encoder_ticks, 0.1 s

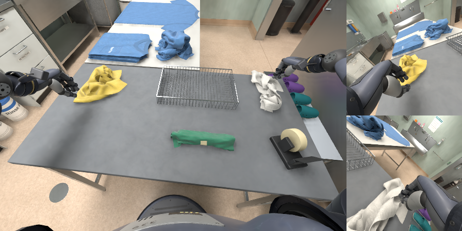R joints 66 71 -72 65 101 -38 -19, 626 -556 913, 17 5 -98, 98 7 18, 0, tips 14 45 122, 23 52 126, 3 51 125, -13 51 122, -28 53 109. L joints 22 55 -6 116 54 -72 33, 548 321 982, 18 -25 -95, -98 -4 -18, 12, tips 15 -34 124, 21 -60 126, 4 -60 125, -13 -61 121, -27 -63 109. Torso joints 670. Base. Head -6 54. Camera 123 -7 1371, 58 -6 -81, -10 -99 0
2804,2854,1233,2784,3198,1617,1826,0,14,45,122,23,52,126,3,51,125,-13,51,122,-28,53,109,2298,2670,1978,3365,2662,1231,2422,12,15,-34,124,21,-60,126,4,-60,125,-13,-61,121,-27,-63,109,670,0,0,2048,1982,2666

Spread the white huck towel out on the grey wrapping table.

2784,2889,1238,2799,3211,1628,1826,0,15,46,122,22,50,126,3,50,125,-13,51,122,-27,53,109,2308,2665,1969,3361,2661,1230,2419,12,15,-33,125,21,-60,126,4,-60,125,-13,-61,122,-27,-63,109,670,0,0,2063,1980,2665
